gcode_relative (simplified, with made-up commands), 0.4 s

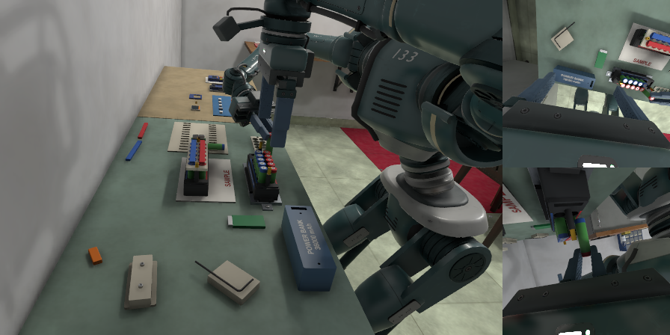R 317 -97 113, -39 84 -38, -91 -42 0, 17. L 378 175 239, 0 0 -100, 0 -100 0, 110. Base. Camera 488 665 417, -16 -87 -46, -99 12 11

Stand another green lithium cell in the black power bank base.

T1 G91 G1 X1.6 Y0.1 Z-1.7 A0.0 B0.0 C0.0 S10.1
